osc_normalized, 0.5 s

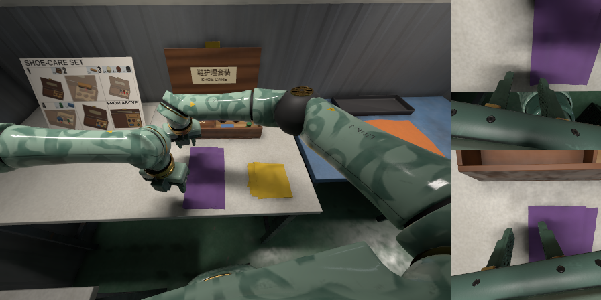R 565 42 878, 26 3 -97, 4 -100 -2, 38. L 395 86 878, 3 -4 -100, -38 -92 3, 38. Base. Head -12 52. Camera 147 -16 1348, 60 -13 -79, -21 -98 0

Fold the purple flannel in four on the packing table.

[-0.170, -0.155, 0.002, 0.035, -0.042, 0.551, 0.30, 0.142, -0.048, 0.001, -0.105, -0.069, -0.554, 0.30, 0.000, 0.000, 0.000, 0.000, 0.000]
